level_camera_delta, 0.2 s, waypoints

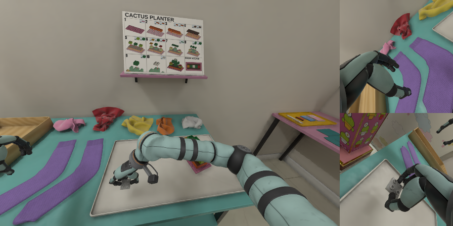R -131 441 222, 0 100 1, -99 1 -16, 16, tips 14 20 90, 14 60 91, 5 38 53. L -425 316 214, 0 100 0, 33 0 -95, 53, tips 13 -6 104, 18 -72 106, 3 -72 105. Base. Head -15 18. Camera 502, 3 51 86, 100 -6 0

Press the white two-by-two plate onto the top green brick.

R550479534500526500485t501513495i502487495m500500500 L500501500500500500501t500499500i500499500m500500500 B500500500 E500500
